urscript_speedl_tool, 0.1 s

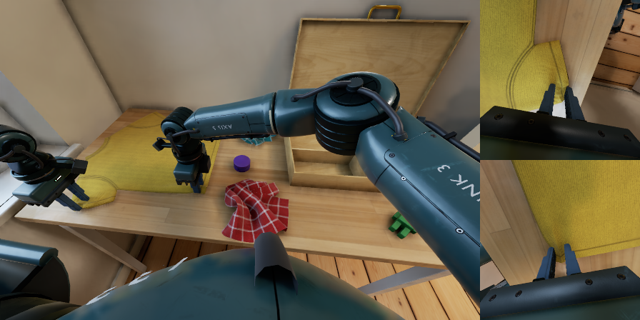R -122 425 309, 0 100 0, 11 0 99, 18. L -435 425 254, 1 100 0, -12 0 -99, 20. Base. Head 8 46. Camera 1175, 0 72 70, 100 0 0

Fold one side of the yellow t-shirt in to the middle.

speedl(in_tool([0.000, 0.006, 0.000, -0.03, 0.03, -0.04]), a=5) # right
rq_move(222) # right
speedl(in_tool([0.000, -0.005, 0.005, 0.00, -0.03, 0.02]), a=5) # left
rq_move(221) # left
set_base([0.000, 0.000, 0.00])
set_head([0.00, 0.00])
